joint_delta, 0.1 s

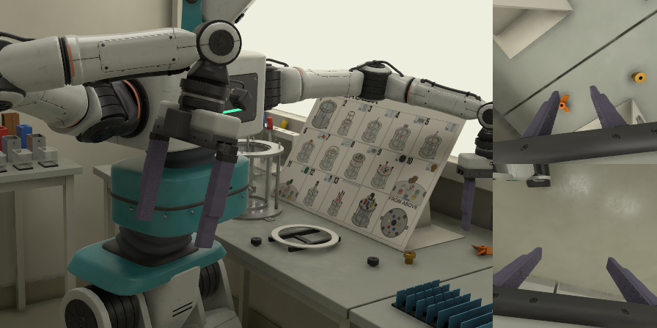R joints 130 65 -108 121 -73 111 -26, 339 -346 281, -5 -25 -97, 98 -17 0, 128. L joints 94 69 -104 68 96 -81 -45, 474 549 94, 0 -1 -100, -69 -73 1, 60. Torso joints 349. Base. Camera 985 -1041 607, -58 78 -24, 79 61 4

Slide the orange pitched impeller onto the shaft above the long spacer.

L452477509386519530368500 B500500500
